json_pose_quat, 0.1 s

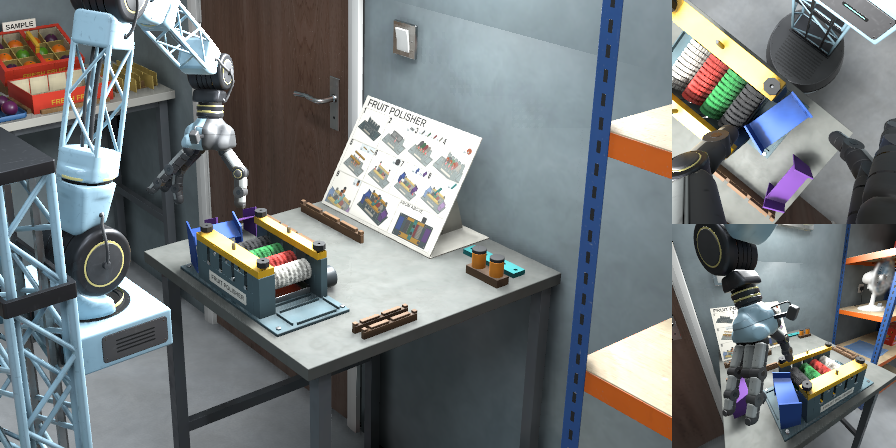R 453 177 168, -19 -20 -96, -56 83 -6, 124, tips 0 -74 176, 30 125 157, 0 73 178, -30 124 157. Base. Camera -761 -1801 1104, 57 72 -40, 78 -62 0
{"arm": {"position": [0.453, 0.177, 0.168], "rotation": [0.123, 0.286, -0.948, 0.067], "gripper": 0.124, "thumb": [0.000, -0.074, 0.176], "index": [0.030, 0.125, 0.157], "middle": [0.000, 0.073, 0.178], "ring": [-0.030, 0.124, 0.157]}, "base": [0.000, 0.000, 0.000]}

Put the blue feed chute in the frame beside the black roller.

{"arm": {"position": [0.451, 0.177, 0.156], "rotation": [0.127, 0.429, -0.889, 0.100], "ring": [-0.030, 0.125, 0.157]}}
